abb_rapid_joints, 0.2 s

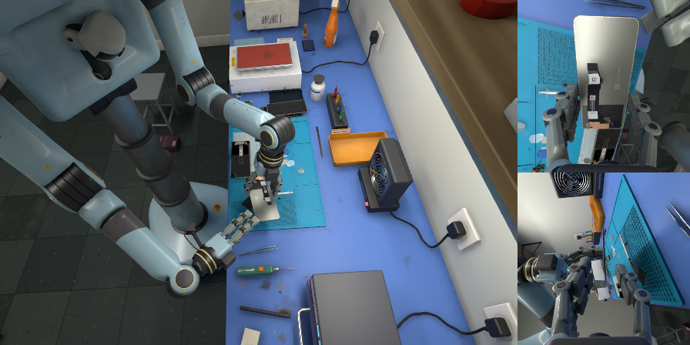R joints 28 -5 43 72 -82 -14, 490 32 113, -1 96 -26, -6 -26 -96, 34. L joints 15 -8 87 9 -105 -31, 439 127 94, -6 -27 -96, -56 -78 26, 66. Torso joints 596. Camera 749 -147 853, -40 35 -85, 74 67 -6
T_ROB_R: MoveAbsJ [27.8,-5.0,42.7,71.8,-82.1,-14.4], vmax, fine, tool0;
T_ROB_R: g_MoveTo 34.3;
T_ROB_L: MoveAbsJ [15.1,-7.7,87.4,8.6,-105.1,-30.8], vmax, fine, tool0;
T_ROB_L: g_MoveTo 66.3;
Set_torso [595.7];

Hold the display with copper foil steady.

T_ROB_R: MoveAbsJ [28.3,-5.3,41.5,71.7,-81.6,-15.0], vmax, fine, tool0;
T_ROB_R: g_MoveTo 31.3;
T_ROB_L: MoveAbsJ [15.0,-7.7,87.4,8.6,-105.1,-30.7], vmax, fine, tool0;
T_ROB_L: g_MoveTo 59.8;
